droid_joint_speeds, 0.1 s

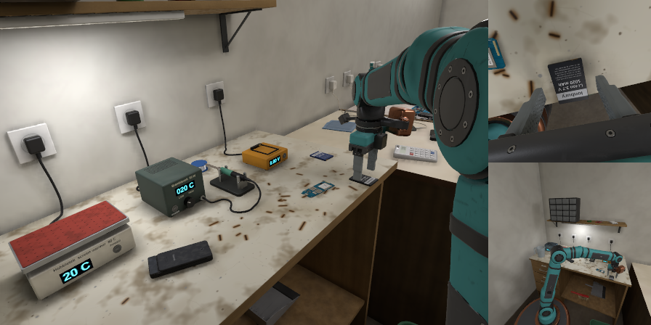R joints 10 10 95 0 74 127, 742 -122 31, 0 0 -100, 68 -74 0, 68. Camera -16 194 424, 91 2 -41, -1 -100 -8

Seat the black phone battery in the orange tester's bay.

[0.00, 0.01, 0.07, 0.00, -0.08, 0.00, 0.47]
